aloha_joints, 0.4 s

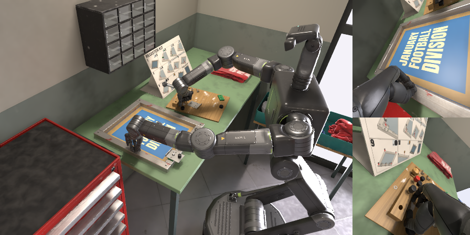R joints 90 38 -116 75 71 -91 141, 516 -378 15, -1 0 -100, -16 -99 0, 11, tips 18 28 106, 18 66 108, 6 43 74, -10 40 66, -22 39 60. L joints 77 7 -68 27 85 -65 -47, 653 94 40, -7 15 -99, -49 86 16, 0, tips 12 -45 122, 21 -45 123, 5 -49 124, -12 -51 122, -28 -88 110. Torso joints 287. Base. Camera 336 986 975, 12 -78 -61, -98 -19 5
[1.339, 0.115, -1.184, 0.472, 1.475, -1.128, -0.822, 0.00, 0.012, -0.045, 0.122, 0.021, -0.045, 0.123, 0.005, -0.049, 0.124, -0.012, -0.051, 0.122, -0.028, -0.088, 0.110, 1.574, 0.671, -2.026, 1.312, 1.235, -1.593, 2.461, 0.12, 0.018, 0.028, 0.106, 0.018, 0.066, 0.108, 0.006, 0.043, 0.074, -0.010, 0.040, 0.066, -0.022, 0.039, 0.060, 0.287, 0.000, 0.000, 0.000]

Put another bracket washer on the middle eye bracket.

[1.318, 0.097, -1.181, 0.419, 1.480, -1.114, -0.860, 0.01, 0.021, -0.082, 0.098, 0.019, -0.027, 0.113, 0.005, -0.038, 0.118, -0.012, -0.051, 0.122, -0.027, -0.087, 0.110, 1.545, 0.650, -2.037, 1.275, 1.233, -1.562, 2.463, 0.12, 0.017, 0.028, 0.106, 0.017, 0.066, 0.107, 0.006, 0.043, 0.075, -0.010, 0.040, 0.067, -0.021, 0.039, 0.060, 0.287, 0.000, 0.000, 0.000]
